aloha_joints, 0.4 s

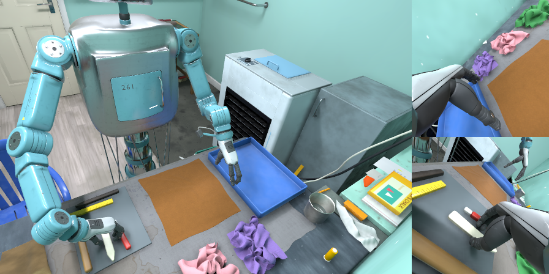R joints 42 32 -36 55 84 -77 -92, 483 -268 25, 0 1 -100, 1 100 1, 30, tips 15 25 124, 21 70 125, 4 69 125. L joints 21 16 -19 109 7 -85 23, 494 195 129, 0 0 -100, -100 0 0, 96, tips 15 12 123, 21 -106 124, 4 -106 125. Torso joints 387. Base. Camera 945 -253 814, -62 46 -64, 53 84 9
[0.359, 0.281, -0.339, 1.911, 0.129, -1.478, 0.406, 1.00, 0.015, 0.012, 0.123, 0.021, -0.106, 0.124, 0.004, -0.106, 0.125, 0.731, 0.552, -0.637, 0.951, 1.463, -1.346, -1.599, 0.31, 0.015, 0.025, 0.124, 0.021, 0.070, 0.125, 0.004, 0.069, 0.125, 0.387, 0.000, 0.000, 0.000]

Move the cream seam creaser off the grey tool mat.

[0.360, 0.281, -0.339, 1.910, 0.130, -1.478, 0.406, 1.00, 0.015, 0.012, 0.123, 0.021, -0.106, 0.124, 0.004, -0.106, 0.125, 0.732, 0.548, -0.645, 0.943, 1.451, -1.343, -1.596, 0.20, 0.015, 0.031, 0.124, 0.021, 0.065, 0.125, 0.004, 0.064, 0.125, 0.387, 0.000, 0.000, 0.000]
